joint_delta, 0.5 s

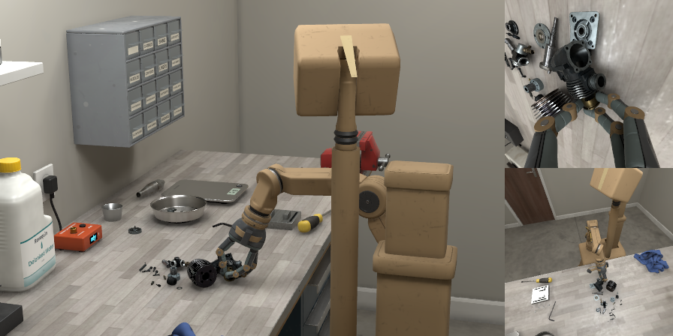R joints -84 21 74 -11 72 143, 75 415 25, -9 41 -91, 12 -90 -42, 6, tips 0 -14 122, 10 15 123, -10 -2 121. Torso joints 237. Camera -1532 -119 728, 92 28 -27, 28 -96 -1

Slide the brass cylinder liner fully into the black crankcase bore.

R519503497529508459494t500514494i500481491m500498499
